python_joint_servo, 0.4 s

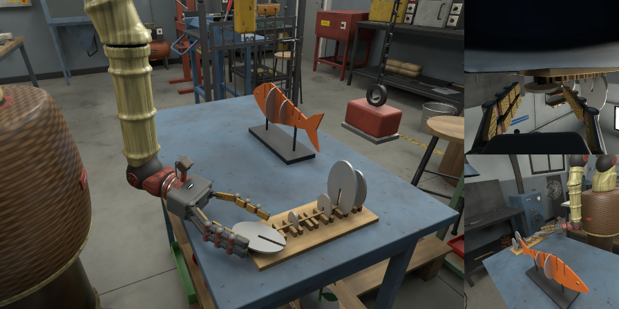R joints 3 31 92 60 -136 82 2, 520 -212 48, 67 -72 -18, 73 69 0, 87. Torso joints 386. Base. Camera 375 -613 459, 23 84 -50, 96 -29 -3
arm.servo_j([0.046, 0.538, 1.601, 1.055, -2.377, 1.431, 0.036])
arm.gripper.move(0.087)
torso.move(0.386)
base.move(0.000, 0.000, 0.000)

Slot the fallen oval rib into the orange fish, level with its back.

arm.servo_j([0.056, 0.602, 1.534, 1.080, -2.390, 1.447, 0.050])
